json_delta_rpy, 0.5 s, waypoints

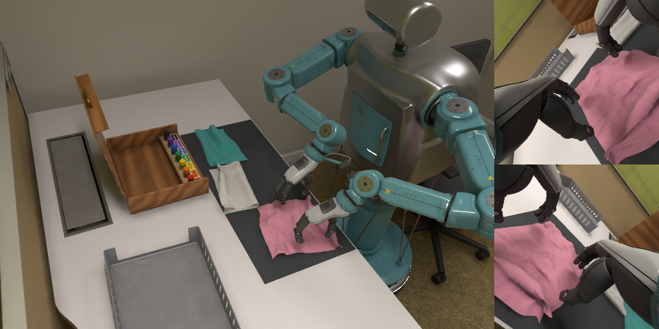R 474 95 64, 1 -2 -100, 100 5 1, 62, tips 15 8 124, 21 85 125, 4 85 125. L 496 249 63, 2 2 -100, -96 26 -1, 62, tips 15 -8 124, 21 -85 126, 4 -85 125. Base. Camera 1027 835 955, -35 -67 -65, -90 42 5

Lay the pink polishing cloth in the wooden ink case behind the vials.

{"right": {"position": {"x": -7.4, "y": -2.0, "z": -14.3}, "rotation": {"roll": 0.0, "pitch": -0.2, "yaw": -2.1}, "grip": 0.54, "thumb": {"thumb_x": 0.2, "thumb_y": 4.8, "thumb_z": 0.0}, "index": {"index_x": 0.0, "index_y": -4.1, "index_z": 0.0}, "middle": {"middle_x": 0.0, "middle_y": -2.8, "middle_z": 0.0}}, "left": {"position": {"x": -4.4, "y": -3.5, "z": -14.6}, "rotation": {"roll": 0.0, "pitch": -0.1, "yaw": -1.1}, "grip": 0.67, "thumb": {"thumb_x": 0.0, "thumb_y": 1.0, "thumb_z": 0.0}, "index": {"index_x": 0.0, "index_y": -0.2, "index_z": 0.0}, "middle": {"middle_x": 0.1, "middle_y": -0.6, "middle_z": 0.0}}, "base": {"forward": -0.2, "left": 0.0, "turn_left": 0.0}}
